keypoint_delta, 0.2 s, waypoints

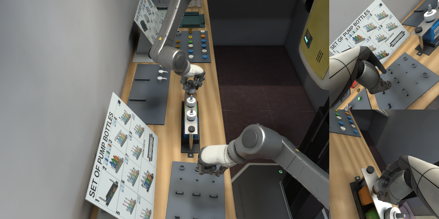R 86 753 890, 0 100 1, 81 -1 58, 29, tips 15 27 134, 26 73 136, 7 72 135, -12 47 60. L 119 747 473, 0 100 0, 95 0 -30, 12, tips 15 -31 134, 16 -71 136, 7 -47 80, -11 -44 71. Base. Camera 1760, -3 70 71, 100 4 0

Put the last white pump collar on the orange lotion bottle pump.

R499501501508499520495499475t500516496i499492498m500494498r500499500 L500500500496500501504500498t500500500i500501500m500500500r500500500 B500500500
